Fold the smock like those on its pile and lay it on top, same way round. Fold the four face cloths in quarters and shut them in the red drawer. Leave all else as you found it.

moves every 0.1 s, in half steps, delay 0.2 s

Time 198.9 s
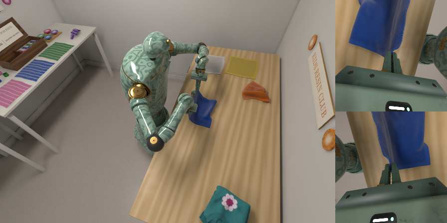C554 R522753436514592537594500465006e471715359 L540753483486592463406500535003e555727572

hold
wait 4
R482496507497500507500 L482498507508500501500
R464494513494500515500 L463496514515500505500
R454492515490500518500 L457494518519500506500
R454494515490500518500 L457494518518500508500
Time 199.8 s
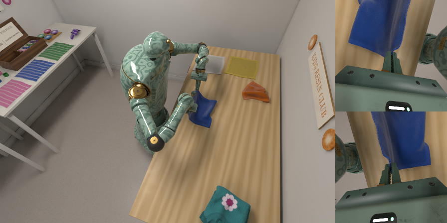C554 R521753437512593536594501465006e472715360 L538753484485592465406498535003e556726571

R460496517495498517500 L460494515516500509500
R465496515496498518500 L463496514515502511500
R466496513497498516500 L466498513515502511500
R467498512495498515500 L466498513513502510500
R467498512495498515500 L466496513513500510500
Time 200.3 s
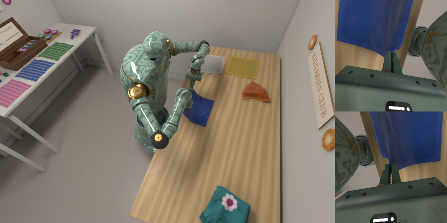C554 R510751441497595530593514465006e478713362 L528752488479596479407487535003e559719567

R468498512495498515500 L468496512513500510500
R480498506498500510500 L480498506e504500486
hold
hold
L499498502502500501500
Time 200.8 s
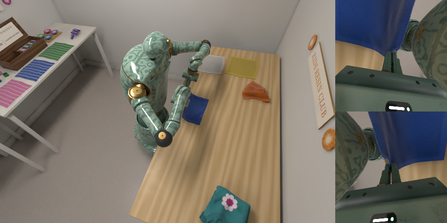C554 R502751444485595527591524466006e482713364 L520751491471595490409476533003e561716563

hold
hold
hold
hold
R513498495503500499500 L517498492497500501500
R529498489 L533498484497500503500
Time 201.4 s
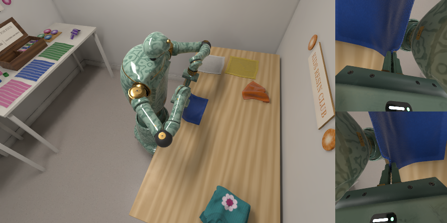C554 R502751444485595527591524466006e482713364 L520751491471595490409476533003e561716562

R535498485504500500500 L541498481497500503500
R535498485504500500500 L541498481495500502500
R535498485505500498500 L539496480
R537498486503502499500 L538498482496498500500
R535506485501504503500 L538508482498496504500
